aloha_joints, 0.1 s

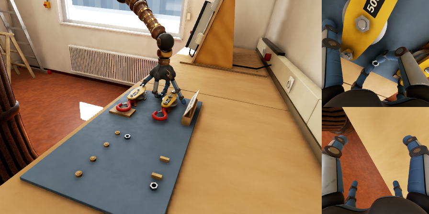R joints 1 98 86 119 82 90 139, 353 -670 1252, 1 -1 -100, 17 -99 1, 195, tips 0 -110 179, 109 0 179, 0 109 179, -109 0 179. L joints 54 91 -118 99 -94 62 -65, 664 350 976, 1 0 -100, -36 -93 0, 15, tips 0 17 162, 134 0 168, 0 -18 162, -135 0 166. Torso joints 492. Base. Camera 771 -603 1416, -9 88 -47, 99 15 8
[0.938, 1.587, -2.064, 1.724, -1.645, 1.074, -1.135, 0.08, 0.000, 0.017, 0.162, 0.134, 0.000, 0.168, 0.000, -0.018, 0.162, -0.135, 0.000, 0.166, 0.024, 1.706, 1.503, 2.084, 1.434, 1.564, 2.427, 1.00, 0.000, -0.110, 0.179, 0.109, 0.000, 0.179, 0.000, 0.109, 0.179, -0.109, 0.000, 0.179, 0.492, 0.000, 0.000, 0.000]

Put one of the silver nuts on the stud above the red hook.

[0.947, 1.617, -2.043, 1.746, -1.617, 1.095, -1.137, 0.00, 0.000, 0.014, 0.160, 0.129, 0.000, 0.171, 0.000, -0.013, 0.159, -0.127, 0.000, 0.171, 0.025, 1.707, 1.502, 2.084, 1.433, 1.564, 2.426, 1.00, 0.000, -0.110, 0.179, 0.109, 0.000, 0.179, 0.000, 0.109, 0.179, -0.109, 0.000, 0.179, 0.492, 0.000, 0.000, 0.000]
